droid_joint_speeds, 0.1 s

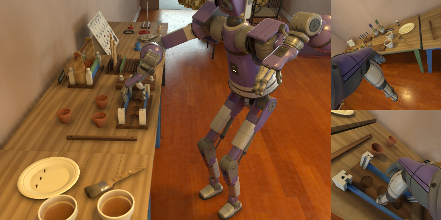R joints 80 42 -61 110 34 -97 84, 528 -174 898, -7 7 -99, 86 -50 -10, 76, tips 15 2 125, 21 93 126, 4 93 126, -13 90 122. L joints 91 113 -35 116 106 -77 12, 342 442 1192, 0 0 -100, -100 0 0, 96, tips 15 12 123, 21 -106 124, 4 -106 125, -13 -107 122. Torso joints 432. Base. Camera 1138 1028 1663, -47 -71 -53, -84 54 1

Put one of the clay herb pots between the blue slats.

[0.34, -0.29, -0.04, -0.94, -0.02, 0.41, -0.58, 0.09, 0.000, 0.000, 0.000, 0.000, 0.000, 0.000, 0.000, 0.000, 0.000, 0.000, 0.000, 0.000, 0.00, 0.00, 0.00, -0.01, 0.00, 0.00, 0.00, 0.00, 0.000, 0.000, 0.000, 0.000, 0.000, 0.000, 0.000, 0.000, 0.000, 0.000, 0.000, 0.000, -0.001, 0.000, 0.000, 0.00]
